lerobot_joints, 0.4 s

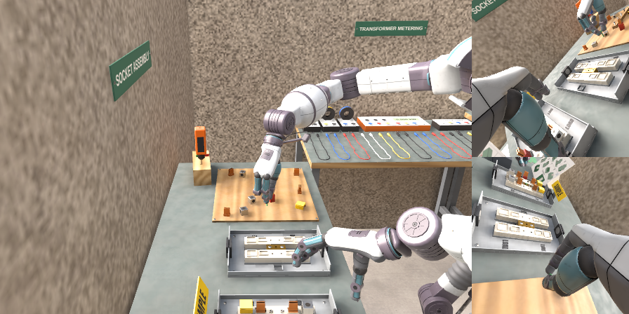R joints 89 44 -84 101 80 -49 -8, 700 -61 941, 0 -1 -100, 46 89 0, 0, tips 21 45 154, 24 71 155, 9 55 91. L joints 62 89 -70 131 25 -26 49, 557 345 971, 31 -4 -95, -84 45 -30, 119, tips 21 14 152, 30 -130 154, 6 -130 154. Torso joints 515. Base. Camera 698 1068 1592, 9 -91 -41, -100 -9 -1
{"right_j1.pos": 89.2, "right_j2.pos": 44.1, "right_j3.pos": -84.4, "right_j4.pos": 100.5, "right_j5.pos": 80.3, "right_j6.pos": -48.6, "right_j7.pos": -8.3, "right_grip.pos": 0, "right_thumb_x.pos": 21.0, "right_thumb_y.pos": 44.6, "right_thumb_z.pos": 153.8, "right_index_x.pos": 24.2, "right_index_y.pos": 70.6, "right_index_z.pos": 155.2, "right_middle_x.pos": 8.9, "right_middle_y.pos": 54.6, "right_middle_z.pos": 90.8, "left_j1.pos": 61.9, "left_j2.pos": 89.3, "left_j3.pos": -70.1, "left_j4.pos": 130.8, "left_j5.pos": 25.2, "left_j6.pos": -26.0, "left_j7.pos": 49.5, "left_grip.pos": 100, "left_thumb_x.pos": 21.5, "left_thumb_y.pos": 13.6, "left_thumb_z.pos": 151.9, "left_index_x.pos": 29.9, "left_index_y.pos": -129.6, "left_index_z.pos": 153.6, "left_middle_x.pos": 5.8, "left_middle_y.pos": -130.2, "left_middle_z.pos": 154.5, "t1.pos": 515.0, "forward.pos": 0.0, "left.pos": 0.0, "turn_left.pos": 0.0}

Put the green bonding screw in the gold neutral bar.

{"right_j1.pos": 90.0, "right_j2.pos": 34.0, "right_j3.pos": -84.8, "right_j4.pos": 97.0, "right_j5.pos": 83.5, "right_j6.pos": -51.2, "right_j7.pos": -15.5, "right_grip.pos": 0, "right_thumb_x.pos": 21.2, "right_thumb_y.pos": 46.4, "right_thumb_z.pos": 153.4, "right_index_x.pos": 24.2, "right_index_y.pos": 68.8, "right_index_z.pos": 154.9, "right_middle_x.pos": 8.8, "right_middle_y.pos": 54.5, "right_middle_z.pos": 90.6, "left_j1.pos": 62.0, "left_j2.pos": 89.4, "left_j3.pos": -70.1, "left_j4.pos": 130.9, "left_j5.pos": 25.2, "left_j6.pos": -25.9, "left_j7.pos": 49.6, "left_grip.pos": 100, "left_thumb_x.pos": 21.5, "left_thumb_y.pos": 13.6, "left_thumb_z.pos": 151.9, "left_index_x.pos": 29.9, "left_index_y.pos": -129.6, "left_index_z.pos": 153.6, "left_middle_x.pos": 5.8, "left_middle_y.pos": -130.1, "left_middle_z.pos": 154.5, "t1.pos": 514.4, "forward.pos": 0.1, "left.pos": -0.1, "turn_left.pos": 0.0}
